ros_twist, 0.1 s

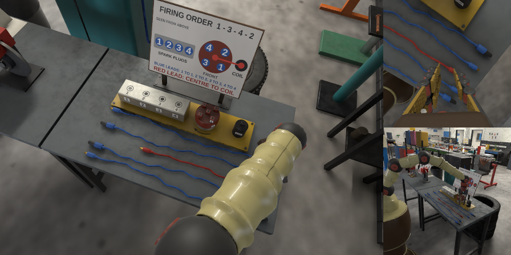R 704 -220 161, 7 5 -100, 64 -77 0, 28. Base. Camera 323 -82 993, 46 13 -88, 39 -92 7

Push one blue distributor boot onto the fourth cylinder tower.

twist: {linear: {x: 0.051, y: -0.056, z: -0.040}, angular: {x: -0.30, y: 0.00, z: 0.63}}
gripper: {position: 0.028}
cmd_vel: {linear: {x: 0.000, y: 0.000}, angular: {z: 0.00}}
